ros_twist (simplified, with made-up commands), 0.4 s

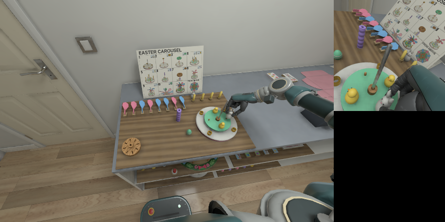R 465 -404 106, -18 23 -96, 79 61 0, 6, tips 16 31 124, 16 59 125, 7 45 63, -10 43 56, -22 42 51. Base. Camera 127 -18 619, 61 -9 -78, -15 -99 0

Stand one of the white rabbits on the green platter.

twist: {linear: {x: 0.010, y: 0.001, z: -0.018}, angular: {x: 0.00, y: 0.00, z: 0.00}}
gripper: {position: 0.000}
thumb: {thumb_x: 0.000, thumb_y: 0.000, thumb_z: 0.000}
index: {index_x: 0.000, index_y: 0.000, index_z: 0.000}
middle: {middle_x: 0.000, middle_y: 0.000, middle_z: 0.000}
ring: {ring_x: 0.000, ring_y: 0.000, ring_z: 0.000}
little: {little_x: 0.000, little_y: 0.000, little_z: 0.000}
cmd_vel: {linear: {x: 0.000, y: 0.000}, angular: {z: 0.000}}
